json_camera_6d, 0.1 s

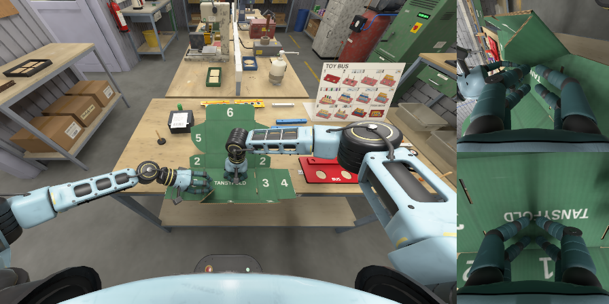R 30 104 651, 0 62 79, -100 -3 2, 8, tips 19 -12 131, 19 12 131, -19 12 131, -19 -12 131. L -81 131 602, 82 29 49, -56 55 62, 6, tips 19 11 131, 19 -11 131, -19 -11 131, -19 11 131. Base. Head 0 52. Camera 1444, 0 -62 -78
{"right": {"position": [0.030, 0.104, 0.651], "rotation": [-0.040, 0.786, -0.617, -0.999, -0.032, 0.024], "gripper": 0.008, "thumb": [0.019, -0.012, 0.131], "index": [0.019, 0.012, 0.131], "middle": [-0.019, 0.012, 0.131], "ring": [-0.019, -0.012, 0.131]}, "left": {"position": [-0.081, 0.131, 0.602], "rotation": [0.093, 0.784, -0.614, -0.561, 0.550, 0.618], "gripper": 0.006, "thumb": [0.019, 0.011, 0.131], "index": [0.019, -0.011, 0.131], "middle": [-0.019, -0.011, 0.131], "ring": [-0.019, 0.011, 0.131]}, "base": [0.000, 0.000, 0.000], "head": [-0.002, 0.902]}

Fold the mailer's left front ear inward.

{"right": {"position": [0.031, 0.113, 0.659], "rotation": [-0.040, 0.782, -0.622, -0.999, -0.032, 0.024], "gripper": 0.011, "thumb": [0.019, -0.014, 0.132], "index": [0.019, 0.014, 0.132], "middle": [-0.019, 0.015, 0.133], "ring": [-0.019, -0.015, 0.133]}, "left": {"position": [-0.117, 0.115, 0.602], "rotation": [0.093, 0.783, -0.614, -0.560, 0.552, 0.618], "gripper": 0.006, "thumb": [0.019, 0.010, 0.131], "index": [0.019, -0.012, 0.132], "middle": [-0.019, -0.011, 0.131], "ring": [-0.019, 0.011, 0.131]}, "base": [0.000, 0.000, 0.000], "head": [-0.003, 0.902]}
